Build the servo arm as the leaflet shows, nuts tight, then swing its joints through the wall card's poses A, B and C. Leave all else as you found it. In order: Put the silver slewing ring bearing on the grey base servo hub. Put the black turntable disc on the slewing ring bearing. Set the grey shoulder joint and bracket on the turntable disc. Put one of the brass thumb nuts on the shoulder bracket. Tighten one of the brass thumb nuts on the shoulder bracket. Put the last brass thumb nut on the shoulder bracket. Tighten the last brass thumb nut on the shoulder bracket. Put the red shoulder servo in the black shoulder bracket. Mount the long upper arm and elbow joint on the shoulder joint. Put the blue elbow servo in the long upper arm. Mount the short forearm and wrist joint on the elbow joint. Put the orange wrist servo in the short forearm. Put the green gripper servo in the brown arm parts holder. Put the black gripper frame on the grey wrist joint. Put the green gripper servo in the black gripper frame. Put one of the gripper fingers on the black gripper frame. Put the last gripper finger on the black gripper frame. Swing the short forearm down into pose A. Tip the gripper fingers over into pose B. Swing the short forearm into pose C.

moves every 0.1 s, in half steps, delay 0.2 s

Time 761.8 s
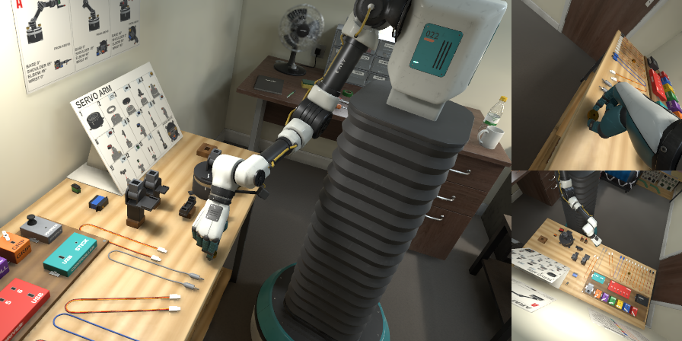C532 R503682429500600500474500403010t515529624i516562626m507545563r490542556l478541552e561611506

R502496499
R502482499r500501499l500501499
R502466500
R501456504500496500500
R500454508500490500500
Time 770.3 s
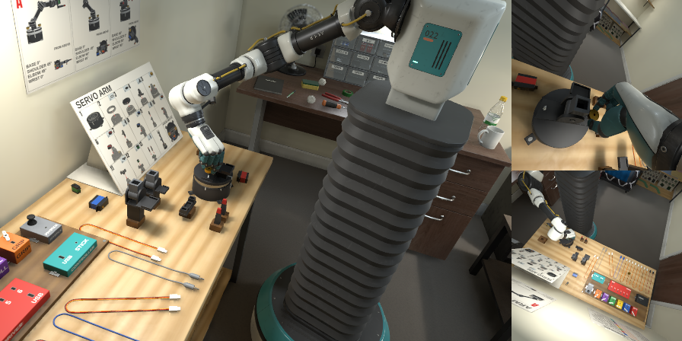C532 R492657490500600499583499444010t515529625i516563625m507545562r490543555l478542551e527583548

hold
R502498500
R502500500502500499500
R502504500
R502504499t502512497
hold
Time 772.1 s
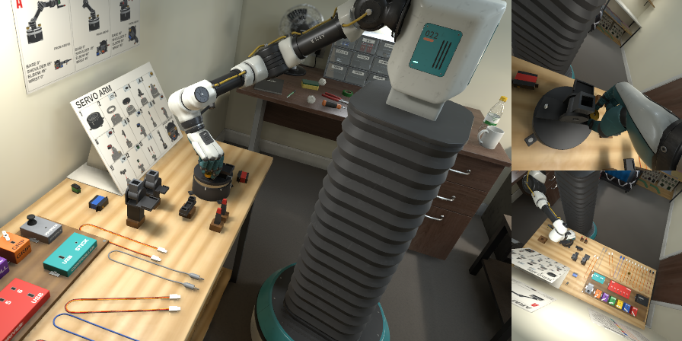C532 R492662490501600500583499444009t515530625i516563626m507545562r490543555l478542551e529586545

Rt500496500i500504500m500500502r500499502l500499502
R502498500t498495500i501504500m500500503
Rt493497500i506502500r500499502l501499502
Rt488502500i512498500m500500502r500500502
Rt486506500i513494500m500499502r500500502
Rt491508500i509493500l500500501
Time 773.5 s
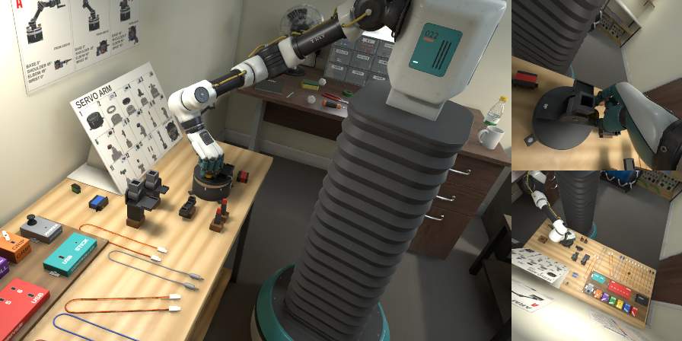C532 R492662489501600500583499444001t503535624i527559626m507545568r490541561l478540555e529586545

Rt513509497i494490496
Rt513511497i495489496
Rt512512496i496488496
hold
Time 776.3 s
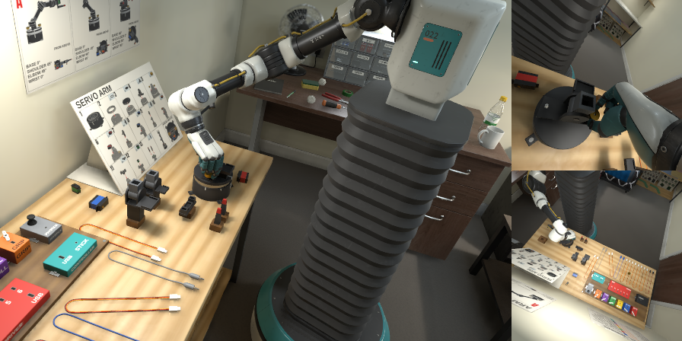C532 R492662490501600500583499444012t517528625i515565626m507545569r490541561l479540556e529586545

Rt486504500i513497500
Rt486507500i514493500
Rt492508500i509492499
Rt500510499i500491498
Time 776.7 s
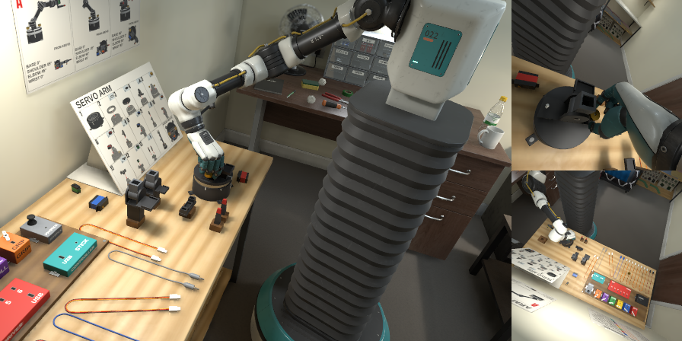C532 R492662490501600500583499444011t503529625i528564626m507545569r490541561l479540556e529586545

Rt507512499i494487497
Rt510512498i493486496
Rt511507499i495491497
Ri495491497
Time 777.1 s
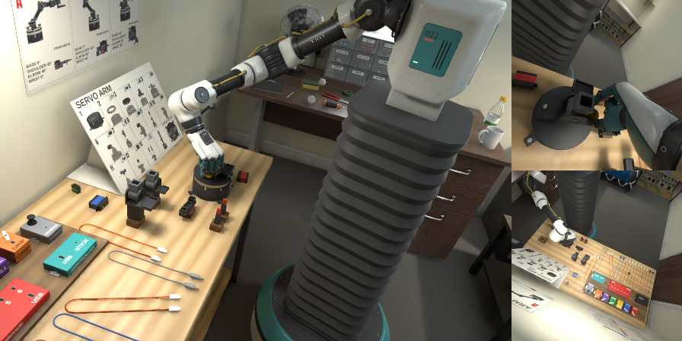C532 R492662489501600500583499444000t502536625i528558626m507545569r490541561l479540556e529586545

Rt512507499i494491496
Rt512507498i493491496
Rt513508498
Rt513510497i494490496
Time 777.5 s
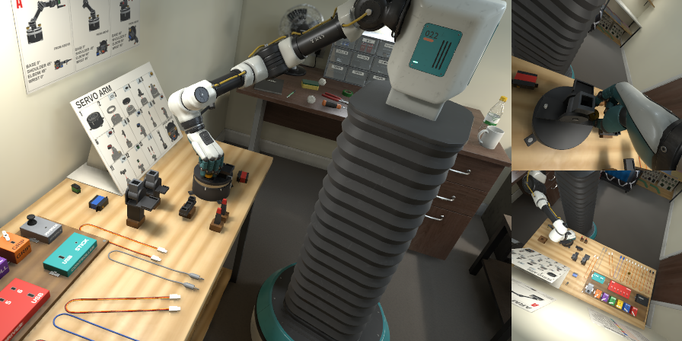C532 R492662489501600500583499444003t504534625i526559626m507545569r490541561l479540556e529586545

Rt513511497i495489496
Rt512512496
hold
Rt504498500i498501500
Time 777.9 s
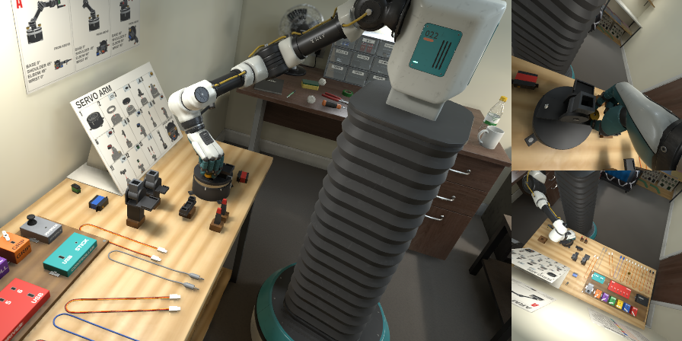C532 R492662490501600500583499444009t511530625i517563626m507545569r490541561l479540556e529586545

Rt503495500i499504500
Rt501495500
Rt495497500i505502500
Rt488502500i511499500
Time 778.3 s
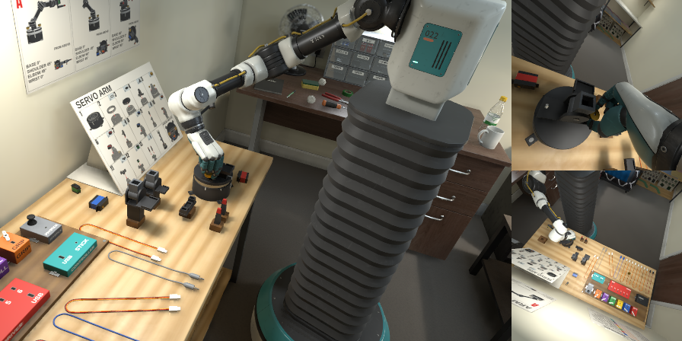C532 R492662490501600500583499444013t517527625i515566626m507545569r490541561l479540556e529586545

Rt485506500i514495500
Rt489508499i511493499
Rt496509500i503491499
Rt505511499i496489497
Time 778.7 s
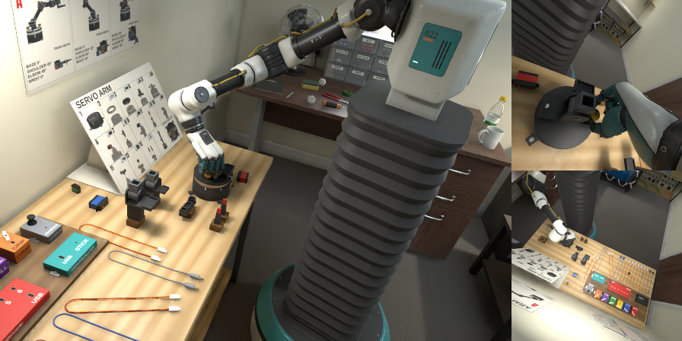C532 R492662490500600500583499444011t503529625i528564626m507545569r490541561l479540556e529586545

Rt510513498i493486496
Rt511508499i494490497
Rt511507499i495491497
Rt511507499i495491497
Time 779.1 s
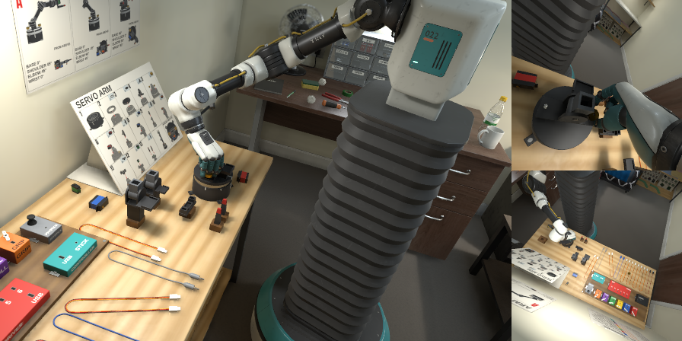C532 R492662489500600500583499444000t502536625i528558625m507545569r490541561l479540556e529586545

Rt512507498i495491496
Rt513508498i494491496
Rt513509497i494490496
Rt513510497i494489496
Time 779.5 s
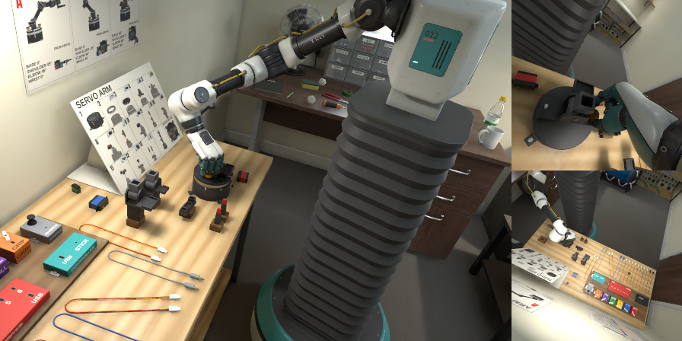C532 R492662489501600500583499444004t505534625i525560626m507545569r490541561l479540556e529586545

Rt512512496i495488496
hold
Rt505500500i498500500
Rt503497500i500503500
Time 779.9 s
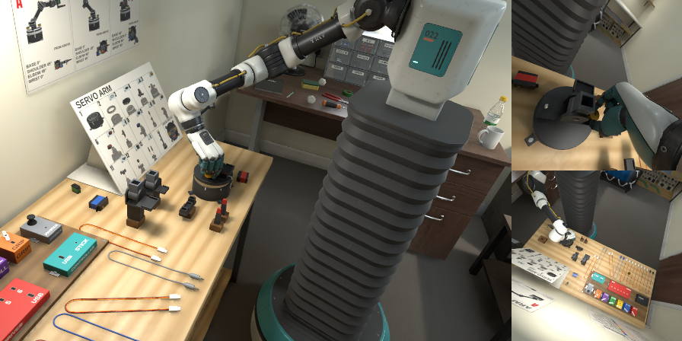C532 R492662490501600500583499444009t513530625i516563626m507545569r490541561l479540556e529586545

Rt502495500i500504500
Rt497496499i503503499
Rt490499500i508500500
Rt485504500i513496500
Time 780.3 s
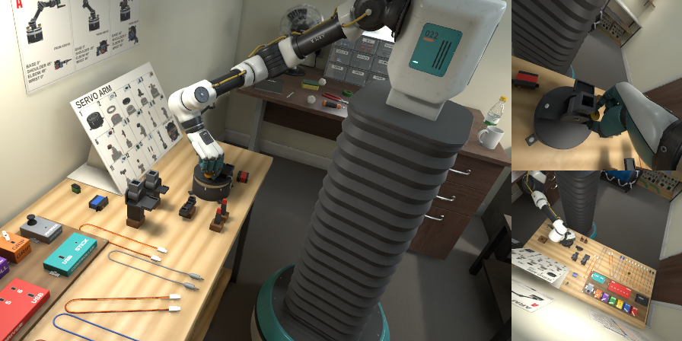C532 R492662490501600500583499444014t517526625i515567626m507545569r490541561l479540556e529586545

Rt486508500i513493500
Rt493509499i507492499
Rt502511499i499490498
Rt509512499i494487497
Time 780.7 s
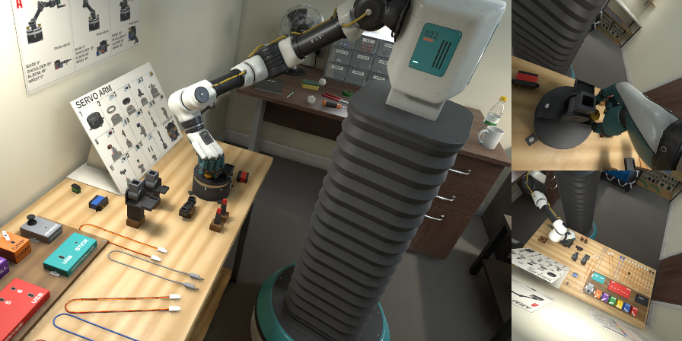C532 R492662489500600499583499444007t500532625i531562626m507545569r490541561l479540556e529586545

Rt510511499i493487497
Rt511507499i495491497
Rt511507499i495491496
Rt512507498i494491496
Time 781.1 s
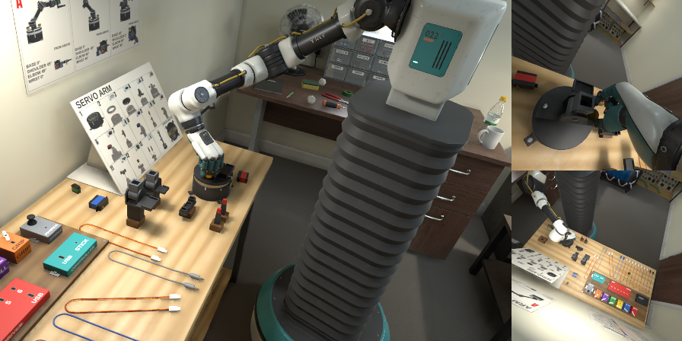C532 R492662489500600500583499444001t503536625i528558626m507545569r490541561l479540556e529586545

Rt512508498i493491496
Rt513509497
Rt513510497i494489496
Rt512511497
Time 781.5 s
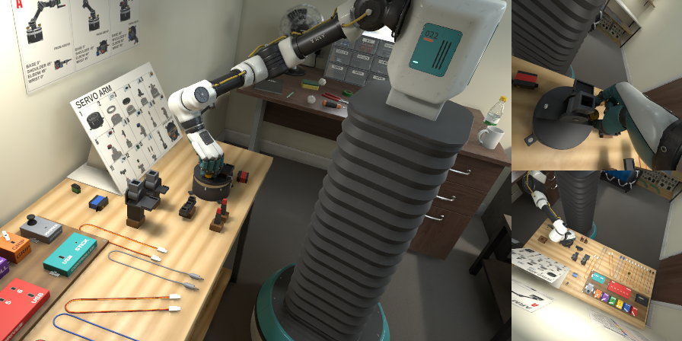C532 R492662490501600500583499444005t505533624i523561626m507545569r490541561l479540556e529586545

Rt511513496i496488496
Ri499487496
Rt504498500i498502500
Rt503495500i500504500
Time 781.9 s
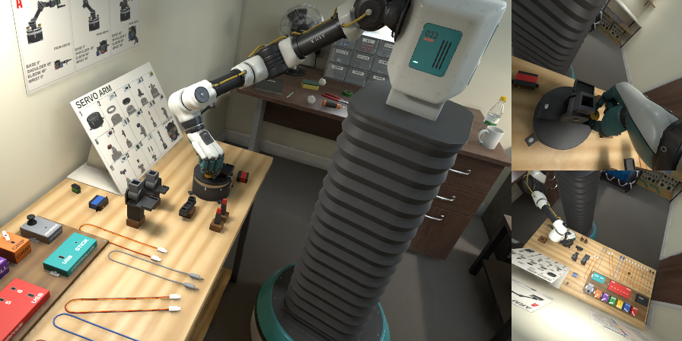C532 R492662490501600500583499444009t514530625i516563626m507545569r490541561l479540556e529586545

Rt500495500i501504500
Rt493498500i506501500
Rt487503500i512498500
Rt485507500i514494500
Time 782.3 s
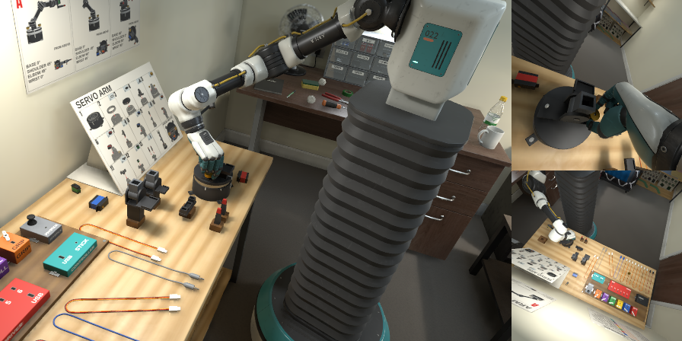C532 R492662490501600500583499444015t516526625i516567626m507545569r490541561l479540556e529586545

Rt490508499i510493499
Rt499509499i502491498
Rt506511499i495488497
Rt510512499i493486496
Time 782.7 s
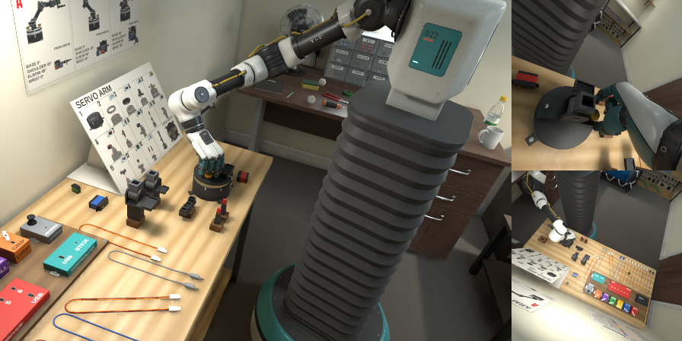C532 R492662489500600499583499444006t500532625i531562626m507545569r490541561l479540556e529586545

Rt511508500i495490498
Rt511507499i495491497
Rt511507499i494491497
Rt512507498i493491496
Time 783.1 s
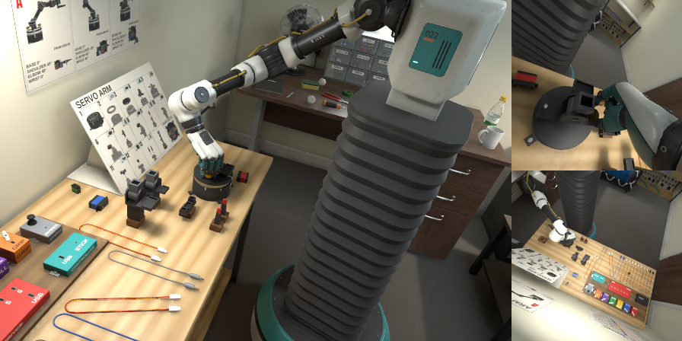C532 R492662489500600500583499444001t503535625i528558626m507545569r490541561l479540556e529586545

Rt513508497
Rt513510497i494490496
Rt513511497i495489496
Ri496488496
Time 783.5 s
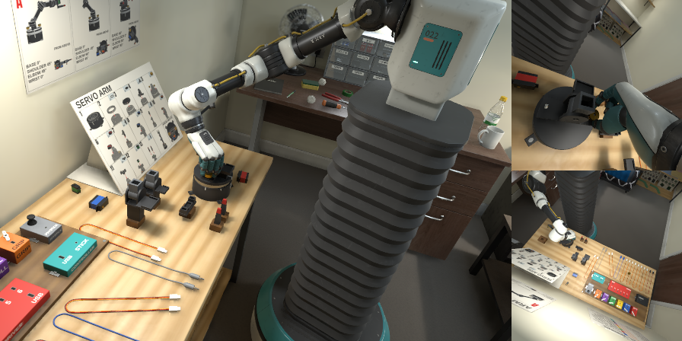C532 R492662490501600500583499444006t507532625i523561626m507545569r490541561l479540556e529586545

Rt510513496i498487496
Rt505499499i498501499
Rt503496499i498504499
Rt501495500
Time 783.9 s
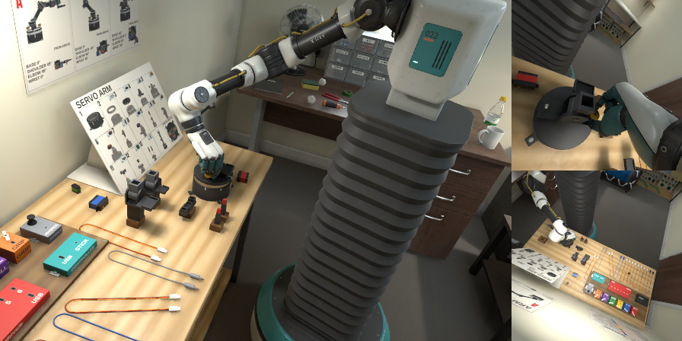C532 R492662490501600500583499444010t515530625i516564626m507545569r490541561l479540556e529586545

Rt496497500i504502500
Rt489500500i510499500
Rt485505500i514495500
Rt487507500i512493500
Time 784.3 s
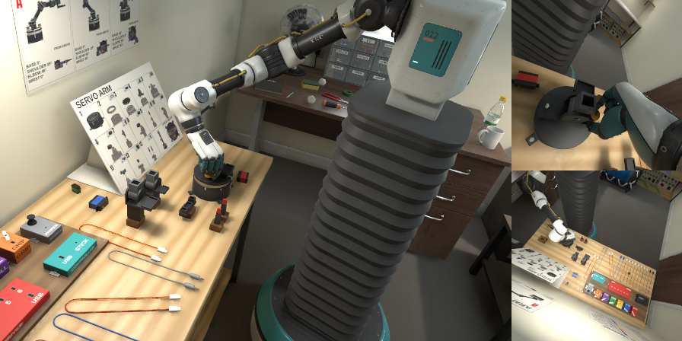C532 R492662490501600500583499444015t514526625i518567625m507545569r490541561l479540556e529586545

Rt495509500i505492500
Rt504511499i498490498
Rt509513499i493486497
Rt511508500
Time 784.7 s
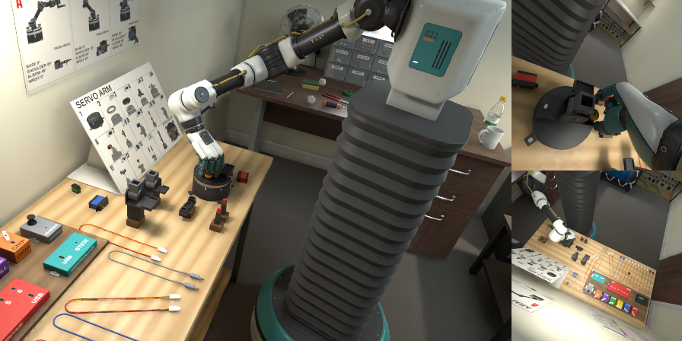C532 R492662489501600500583499444004t501533625i531561626m507545569r490541561l479540556e529586545

Rt511507499i495491497
Rt511507499i495491496
Rt512507498i494491496
Rt512508498i493491496
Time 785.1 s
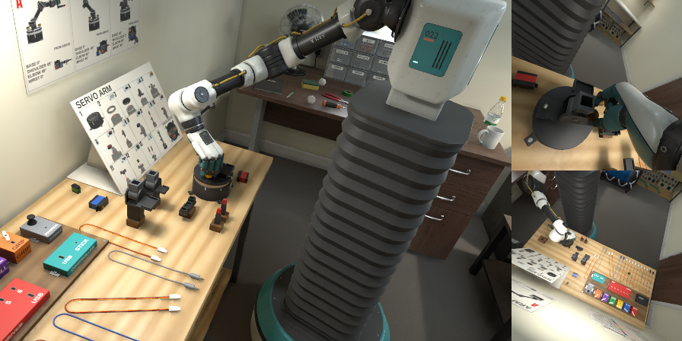C532 R492662489500600500583499444001t503535625i528558626m507545569r490541561l479540556e529586545

Rt513509497i493490496
Rt513510497i494489496
Rt513512496
Ri498487496
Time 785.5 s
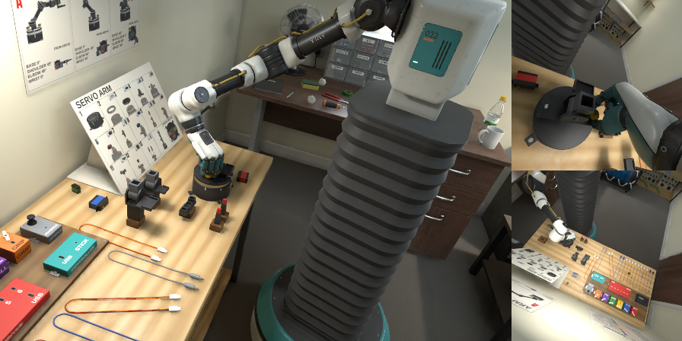C532 R492662490501600500583499444007t508531625i521562626m507545569r490541561l479540556e529586545

Rt505500500i497500500
Rt504497500i498503500
Rt503495499i499504499
Rt499496500i502503499
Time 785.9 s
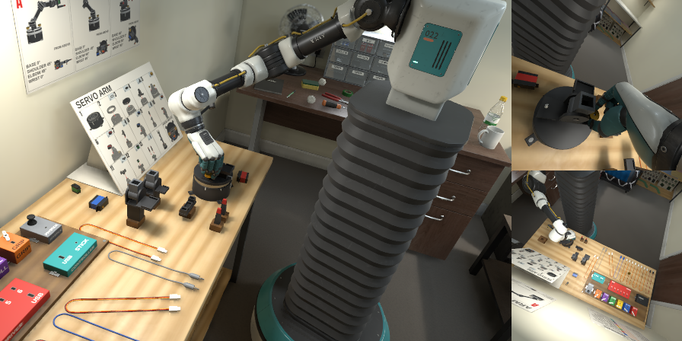C532 R492662490501600500583499444011t516529625i515565627m507545569r490541561l479540556e529586545

Rt491499500i507501500
Rt486504500i513497500
Rt485507500i514493500
Rt491508500i508492500
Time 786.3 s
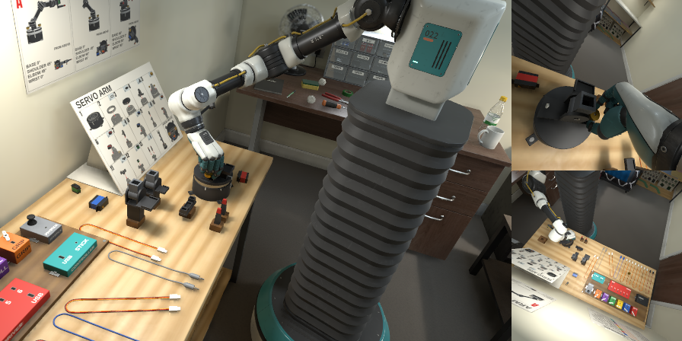C532 R492662490501600500583499444016t511526625i520567626m507545569r490541561l479540556e529586545

Rt500510500i500491499
Rt508512499i494487497
Rt511512498i493486495
Rt511507499i495491497
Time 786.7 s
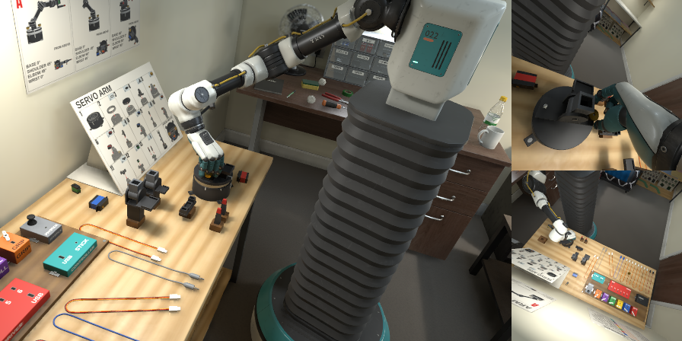C532 R492662489500600500583499444002t501535625i530559626m507545569r490541561l479540556e529586545

Rt511507499i495491497
Rt511507498i494491496
Rt512507498i493491496
Rt513508498
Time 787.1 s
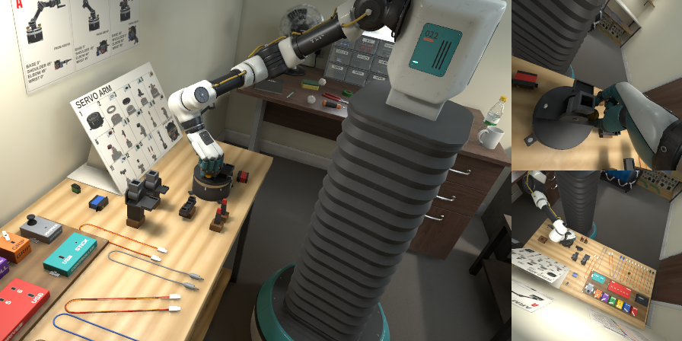C532 R492662489501600500583499444002t503535625i527559626m507545569r490541561l479540556e529586545

Rt513510497i494490496
Rt512511497i495489496
Rt511512496i496488496
Rt510513496
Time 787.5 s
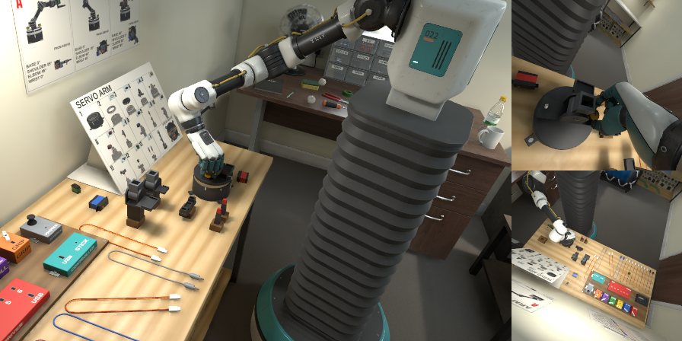C532 R492662490501600500583499444008t510531625i518563626m507545569r490541561l479540556e529586545

Rt505499500i499501500
Rt503496500i499504500
Rt500495500i500504500
Rt494497500i505502500
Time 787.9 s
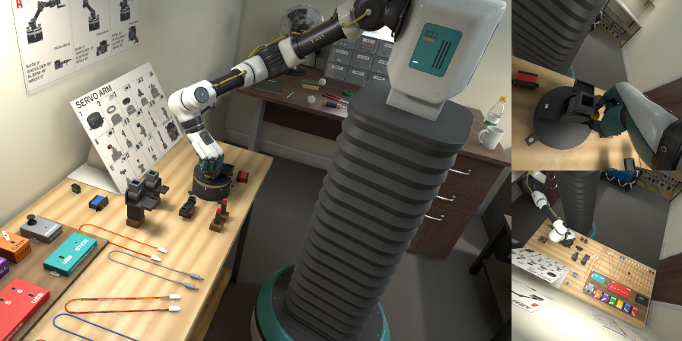C532 R492662490501600500583499444011t516529625i515565626m507545569r490541561l479540556e529586545

Rt488501500i511498500
Rt485506500i514494500
Rt489508499i511492499
Rt497509500i504492499
